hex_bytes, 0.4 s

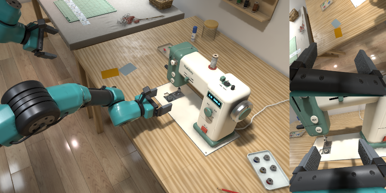R 89 746 724, 84 10 53, 54 -3 -84, 94. L -347 567 846, 68 60 42, 1 56 -83, 94. Camera 1620, 2 71 71, 100 -3 0

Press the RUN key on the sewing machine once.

8187EAA267AC876865000800800800800800800000
